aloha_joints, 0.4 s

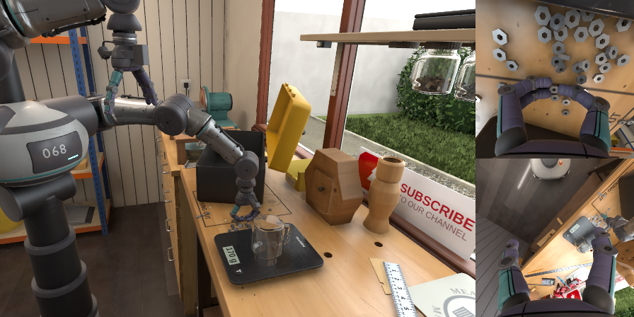R joints 143 -11 56 41 155 106 135, 325 23 357, 0 0 -100, 0 100 0, 83, tips 0 -50 96, 8 49 97, -8 49 97. L joints 101 7 -17 53 19 -50 26, 431 287 -2, 0 0 -100, -66 -75 0, 5, tips 0 9 83, 8 -8 84, -8 -8 84. Torso joints 390. Camera 722 -346 462, -42 83 -37, 89 46 3
[1.763, 0.125, -0.288, 0.922, 0.335, -0.874, 0.452, 0.07, 0.000, 0.009, 0.083, 0.008, -0.008, 0.084, -0.008, -0.008, 0.084, 2.491, -0.200, 0.969, 0.721, 2.702, 1.848, 2.358, 1.00, 0.000, -0.050, 0.096, 0.008, 0.049, 0.097, -0.008, 0.049, 0.097, 0.390]

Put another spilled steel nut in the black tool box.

[1.771, 0.124, -0.290, 0.926, 0.333, -0.878, 0.452, 0.04, 0.000, 0.008, 0.083, 0.008, -0.007, 0.084, -0.008, -0.007, 0.084, 2.491, -0.200, 0.969, 0.721, 2.702, 1.848, 2.358, 1.00, 0.000, -0.050, 0.096, 0.008, 0.049, 0.097, -0.008, 0.049, 0.097, 0.390]
